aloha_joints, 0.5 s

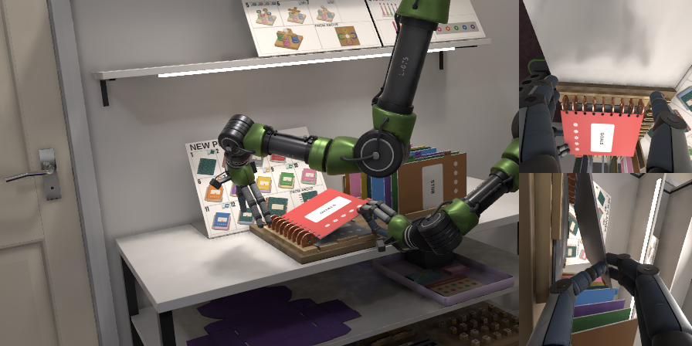R joints -82 9 51 -77 -72 98, 367 187 875, 92 23 31, -36 24 90, 0, tips 0 -6 144, 12 6 146, -12 7 146. L joints 39 9 93 34 -79 142, 494 446 893, -1 -21 -98, 100 -7 0, 126, tips 0 75 146, 12 -74 147, -12 -74 146. Torso joints 696. Base. Camera -796 1016 1295, 89 -41 -21, -43 -90 -8
[0.673, 0.165, 1.626, 0.600, -1.374, 2.482, 1.00, 0.000, 0.075, 0.146, 0.012, -0.074, 0.147, -0.012, -0.074, 0.146, -1.425, 0.162, 0.883, -1.344, -1.252, 1.704, 0.00, 0.000, -0.006, 0.144, 0.012, 0.006, 0.146, -0.012, 0.007, 0.146, 0.696, 0.000, 0.000, 0.000]

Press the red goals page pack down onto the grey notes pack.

[0.617, 0.116, 1.680, 0.582, -1.356, 2.544, 1.00, 0.000, 0.075, 0.146, 0.012, -0.073, 0.147, -0.012, -0.074, 0.146, -1.421, 0.175, 0.861, -1.352, -1.245, 1.709, 0.00, 0.000, 0.017, 0.130, 0.012, -0.017, 0.132, -0.012, -0.019, 0.131, 0.696, 0.000, 0.000, 0.000]
